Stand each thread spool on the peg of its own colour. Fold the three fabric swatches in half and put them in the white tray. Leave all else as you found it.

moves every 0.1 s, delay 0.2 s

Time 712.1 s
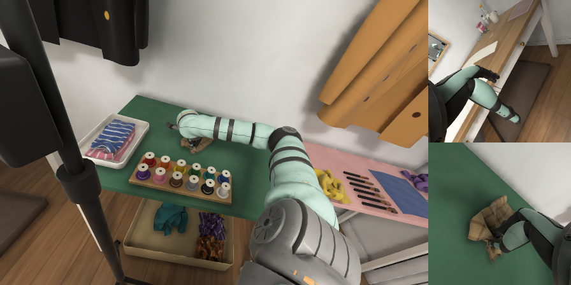C539 R511619386501600503548497588000t513523604i517534602m504534603e570559341 L365580260500600500589500454081t513510603i518411604m503411605e395547175 E445530

R502500502
hold
R503500501
R503500502
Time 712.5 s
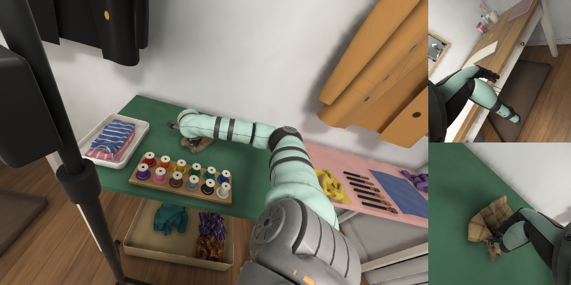C539 R512618386501600503548497588000t513523604i517535603m504534603e570559340 L365580260500600500589500454081t513510603i518411604m503411605e395547175 E445530

hold
R502499501
hold
R502500500
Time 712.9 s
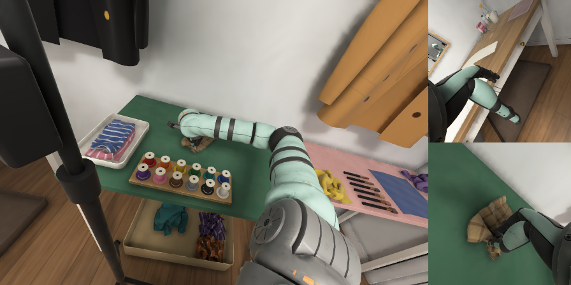C539 R512618387501600503548497588000t513523604i517535603m504534603e570559340 L365580260500600500589500454081t513510603i518411604m503411605e395547175 E445530

hold
R501500500
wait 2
R501498500
hold
R502496500
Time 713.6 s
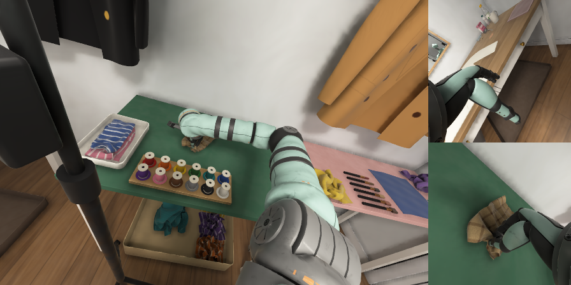C539 R512618387501600503548497588000t513523604i517535603m504534603e570559340 L365580260500600500589500454081t513510603i518411604m503411605e395547175 E445530

R502493500
R501491501
R501490501
R502490501
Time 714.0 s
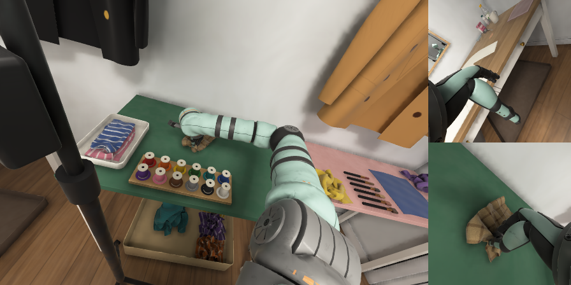C539 R513617387501600503548497588000t513524604i517535603m504534603e571558340 L365580260500600500589500454081t513510603i518411604m503411605e395547175 E445530

R502489500
R502489500
R501489501
R501490501
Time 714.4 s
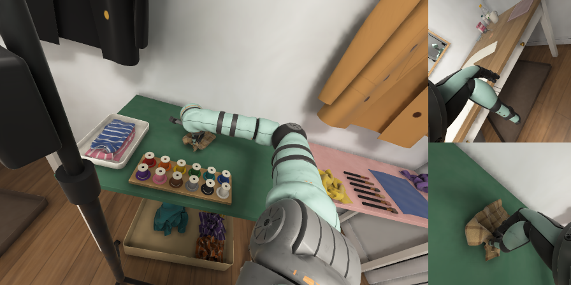C539 R513613388501600503548497588000t513524604i517535603m504534603e571555340 L365580260500600500589500454081t513510603i518411604m503411605e395547175 E445530

R502490501
R502491500
R501493500
hold
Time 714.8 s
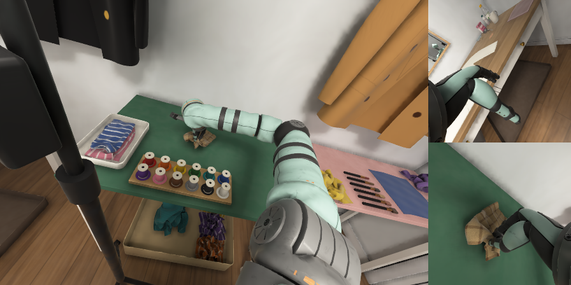C539 R513610389501600503548497588000t513524604i517535603m504534603e571553340 L365580260500600500589500454081t513510603i518411604m503411605e395547175 E445530

hold
hold
R501495500
R502492501
R502490502
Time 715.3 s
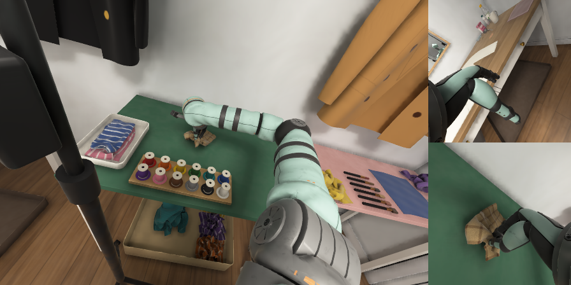C539 R513609389501600503548497588000t513524604i517535603m504534603e571552340 L365580260500600500589500454081t513510603i518411604m503411605e395547175 E445530

R503489504
R503487505
R503486505
R503484506
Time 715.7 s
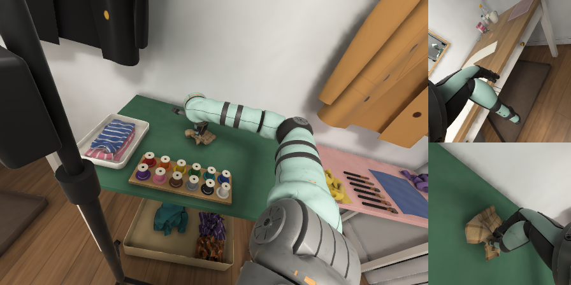C539 R514605391501600503548497588000t513524604i517535603m504534603e572550340 L365580260500600500589500454081t513510603i518411604m503411605e395547175 E445530

R504482507500499500500
R504481507
R504481507501498500500
R504480508
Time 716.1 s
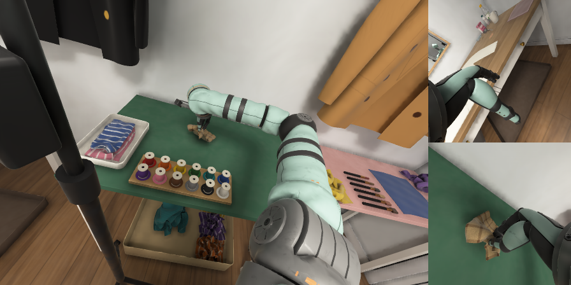C539 R516598394501600503547497588000t513524604i517535603m504534603e572546340 L365580260500600500589500454081t513510603i518411604m503411605e395547175 E445530

R504479507501498500500
R503479507
R503478507501498501500
R503478507501498501500
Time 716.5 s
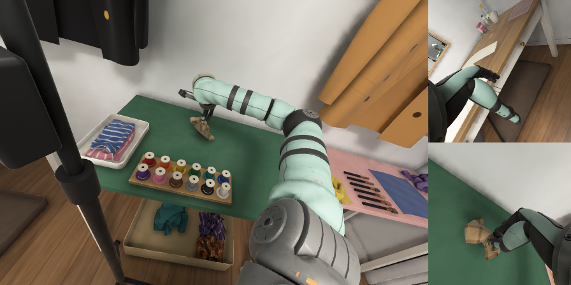C539 R517590398501600504545496589000t513524604i517535603m504534603e573542339 L365580260500600500589500454081t513510603i518411604m503411605e395547175 E445530

R503479507501498500500
R503480506501498500500
R503480506500498501500
R501480506500497501500
